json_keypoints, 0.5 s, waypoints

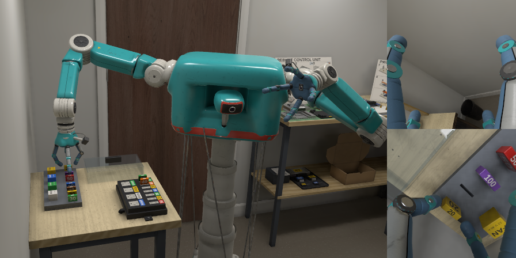R 278 -560 50, -1 0 -100, 45 -89 -1, 38, tips 0 -26 123, 95 0 109, 0 26 123, -91 0 113. L 461 188 420, 82 -57 -11, -57 -82 -5, 126, tips 0 73 123, 73 0 123, 0 -73 123, -73 0 123. Base. Camera 1643 71 705, -94 -11 -33, -14 99 5
{"right": {"points": [278.9, -559.8, 169.6, 264.5, -533.8, 49.8, 290.7, -585.3, 49.4], "thumb": [0.0, -25.7, 123.0], "index": [95.3, 0.0, 109.4], "middle": [0.0, 25.5, 122.8], "ring": [-90.7, 0.0, 113.3]}, "left": {"points": [362.6, 256.1, 432.5, 418.8, 128.4, 415.6, 502.6, 247.9, 423.6], "thumb": [0.0, 72.7, 123.1], "index": [72.8, 0.0, 123.1], "middle": [0.0, -72.8, 123.1], "ring": [-72.8, 0.0, 123.1]}, "base": [0.0, 0.0, 0.000]}

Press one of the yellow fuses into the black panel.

{"right": {"points": [279.6, -558.7, 161.6, 267.8, -540.3, 41.7, 287.4, -578.8, 41.6], "thumb": [0.0, -16.9, 122.2], "index": [95.6, 0.0, 108.6], "middle": [0.0, 16.9, 121.6], "ring": [-94.8, 0.0, 109.2]}, "left": {"points": [362.5, 256.2, 432.7, 418.8, 128.6, 415.8, 502.5, 248.0, 423.9]}, "base": [0.4, 0.0, 0.000]}
